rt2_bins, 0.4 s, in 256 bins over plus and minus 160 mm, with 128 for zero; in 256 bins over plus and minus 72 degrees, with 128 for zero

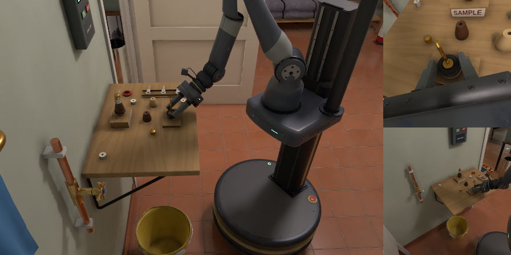R 457 -201 44, 83 -9 -55, -11 -99 1, 43. Base. Camera 950 648 783, -43 -63 -65, -82 57 -1

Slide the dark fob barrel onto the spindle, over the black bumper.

0 128 128 128 128 128 128 112 128 128 128
